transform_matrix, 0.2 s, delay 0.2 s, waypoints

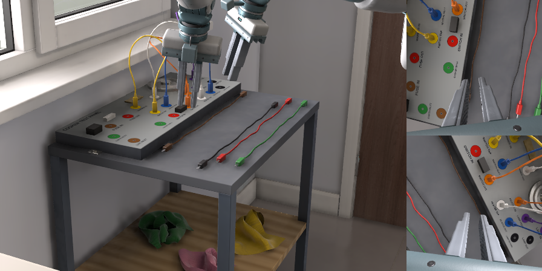R 575 -71 903, 29 -2 -96, 77 -59 24, 19. L 596 141 889, 16 -16 -97, -95 -30 -11, 19. Base. Camera -82 1503 1394, 39 -84 -36, -90 -43 1
right matrix: 0.567 0.770 0.292 0.575 0.808 -0.589 -0.015 -0.071 0.160 0.244 -0.956 0.903; gripper: 0.019
left matrix: 0.272 -0.948 0.163 0.596 -0.941 -0.298 -0.162 0.141 0.202 -0.109 -0.973 0.889; gripper: 0.019
base: 0.000 0.000 0.000

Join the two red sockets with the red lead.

right matrix: 0.493 0.849 0.192 0.554 0.869 -0.471 -0.151 -0.116 -0.038 0.241 -0.970 0.900
left matrix: 0.227 -0.968 0.107 0.569 -0.974 -0.226 0.024 0.152 0.001 -0.110 -0.994 0.886
base: 0.000 0.001 0.001
